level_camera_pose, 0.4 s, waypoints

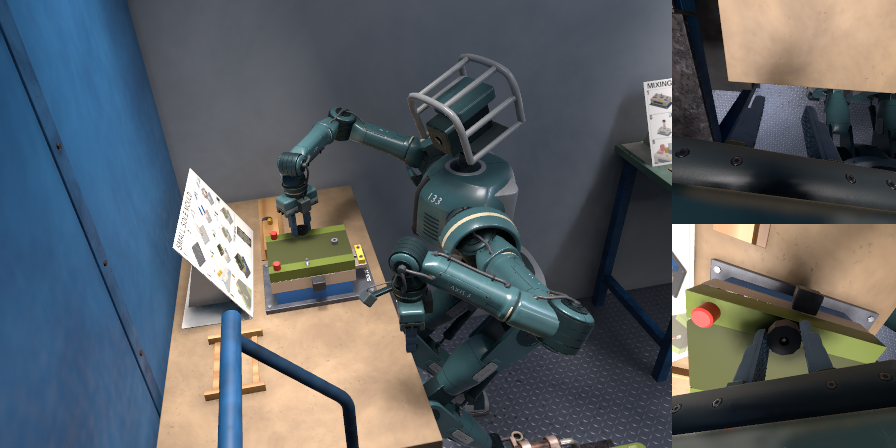R -172 876 1302, 0 100 0, 77 0 63, 35. L 84 834 814, 0 100 0, 0 0 100, 42. Base. Camera 1818, -5 55 83, 100 8 0
R457719575500600500577500563035 L521709453500600500500500600042 B500500500

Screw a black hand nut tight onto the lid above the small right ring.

R457719575500600500596500530030
